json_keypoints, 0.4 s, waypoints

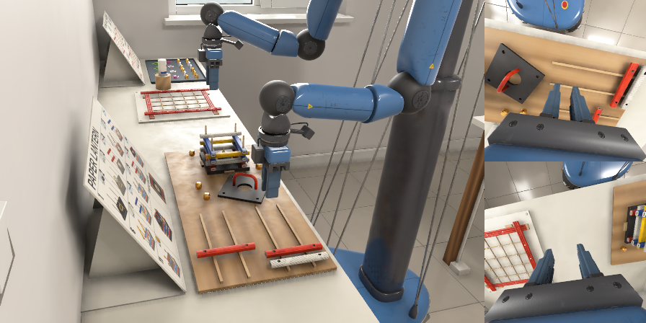R 451 -343 169, 1 0 -100, 0 100 0, 45. L 425 220 90, 0 -1 -100, -1 100 -1, 22. Base. Camera 721 1027 611, -24 -85 -47, -97 25 3
{"right": {"points": [450.4, -343.3, 288.8, 451.3, -375.4, 168.6, 451.1, -310.3, 168.9]}, "left": {"points": [424.7, 220.9, 209.7, 425.1, 241.0, 89.5, 425.4, 199.0, 89.8]}, "base": [0.0, 0.0, 0.000]}

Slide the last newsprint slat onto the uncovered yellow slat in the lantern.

{"right": {"points": [450.5, -342.9, 288.9, 451.3, -375.1, 168.9, 451.1, -310.0, 169.0]}, "left": {"points": [408.2, 376.4, 188.8, 408.6, 397.5, 68.8, 408.9, 355.5, 68.8]}, "base": [0.1, -0.1, 0.000]}
